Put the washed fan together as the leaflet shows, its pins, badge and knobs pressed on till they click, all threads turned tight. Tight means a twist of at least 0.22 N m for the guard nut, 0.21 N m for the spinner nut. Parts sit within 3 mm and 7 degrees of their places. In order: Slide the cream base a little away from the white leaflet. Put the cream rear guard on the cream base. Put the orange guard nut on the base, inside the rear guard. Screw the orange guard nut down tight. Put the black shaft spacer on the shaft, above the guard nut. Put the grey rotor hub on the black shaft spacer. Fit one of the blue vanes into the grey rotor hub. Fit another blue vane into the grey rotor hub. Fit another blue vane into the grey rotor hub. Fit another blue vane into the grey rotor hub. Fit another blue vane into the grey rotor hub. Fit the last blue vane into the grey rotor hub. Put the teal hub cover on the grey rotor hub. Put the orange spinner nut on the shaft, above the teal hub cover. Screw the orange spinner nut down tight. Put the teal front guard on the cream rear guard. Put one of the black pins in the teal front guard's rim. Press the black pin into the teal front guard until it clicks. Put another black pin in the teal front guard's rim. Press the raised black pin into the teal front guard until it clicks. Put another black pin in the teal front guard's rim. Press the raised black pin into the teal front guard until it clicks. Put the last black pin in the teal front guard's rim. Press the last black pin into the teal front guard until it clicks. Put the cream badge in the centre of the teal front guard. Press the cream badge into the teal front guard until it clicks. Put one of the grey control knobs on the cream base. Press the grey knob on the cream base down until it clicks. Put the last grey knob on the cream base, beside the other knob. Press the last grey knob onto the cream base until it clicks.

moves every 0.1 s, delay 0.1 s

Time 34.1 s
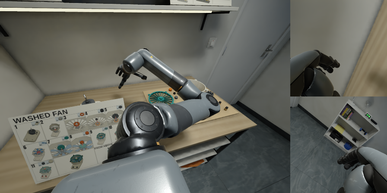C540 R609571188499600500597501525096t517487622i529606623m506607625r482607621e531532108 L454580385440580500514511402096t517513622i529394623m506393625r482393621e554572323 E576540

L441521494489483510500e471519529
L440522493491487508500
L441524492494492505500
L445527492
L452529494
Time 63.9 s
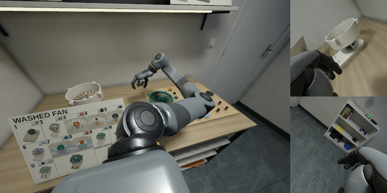C540 R609571188499600500597501525096t517487622i529606623m506607625r482607621e531532108 L496595393483599497595517528061t517492624i527414625m506414624r487460567e557570318 E576540

L562508496500517495500e518495464
L563508496500518495500e515495465
L562508496500518495500e511497469
L563509496500518495500e508498473
L561510496499517496500e506497476
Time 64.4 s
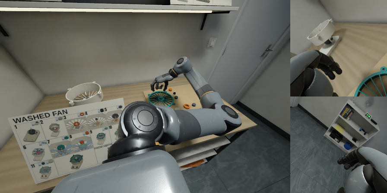C540 R609571188499600500597501525096t517487622i529606623m506607625r482607621e531532109 L530600391491600502600509495062t517492624i527414625m506414624r487460567e564569301 E576540

L562511495499517496500e505496479
L561512495499517495500e504495482
L562514494499516495500e503496487
L561517494499513496500e501500493
L556522492499509498500e500502498
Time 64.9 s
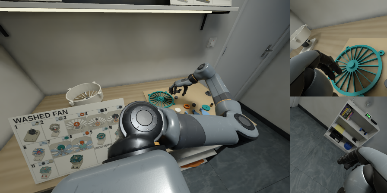C540 R609571188499600500597501525096t517487622i529606623m506607625r482607621e531532109 L564607388499600501594501466062t517492624i527414625m506414624r487460567e566567293 E576540

L547529490499505499500e499505500
L532530491e498507501
L516527492
L505518495
L501509498
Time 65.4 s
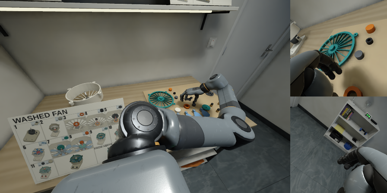C540 R609571188499600500597501525096t517487622i529606623m506607625r482607621e531532108 L579621383499600500593501462062t517492624i527414625m506414624r487460567e565571292 E576540

hold
hold
hold
L500506500
L500512500500500499500
L500518500
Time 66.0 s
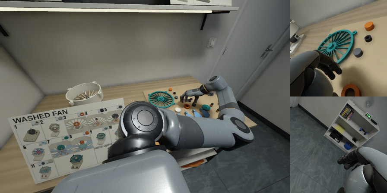C540 R609571188499600500597501525096t517487622i529606623m506607625r482607621e531532109 L579623383500600500593500462062t517492624i527414625m506414624r487460567e565572293 E576540

L501519500
L501517500
L500512500
L499506500
hold
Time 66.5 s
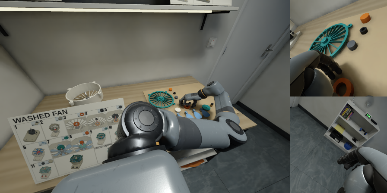C540 R609571188499600500597501525096t517487622i529606623m506607625r482607621e531532108 L580632383501600500593499462062t517492624i527414625m506414624r487460567e564576293 E576540

hold
Lt500497500i500502500m500503500
Lt500495500i500504500m500505500
Li500504500m500505500
Lt500495500i500505500m500505500
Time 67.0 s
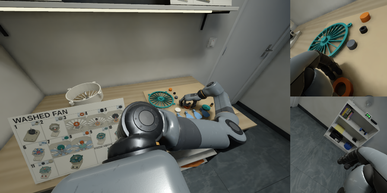C540 R609571188499600500597501525096t517487622i529606623m506607625r482607621e531532108 L579632383501600500593499462055t517489624i527417625m506418624r487460567e564576293 E576540

Lt500496500i500505500m500505500
Lt500496500i500505500m500505500
Lt500496500i500505500m500505500
Lt500496500i500505500m500505500
Lt500496500i499505500m500505500
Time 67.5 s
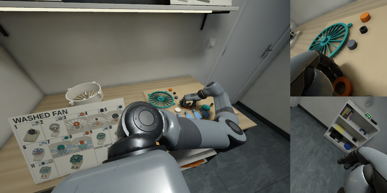C540 R609571188499600500597501525096t517487622i529606623m506607625r482607621e531532108 L579632383501600500593499462043t517484624i526424625m506425625r487460567e564576293 E576540

Lt500501500i499506500m500499500
Lt500498500i500501500m500501500
Lt500494499i500502499m500502499r500500499
Lt501490499i500502499m500504499r500500497
Lt501493499m500503499
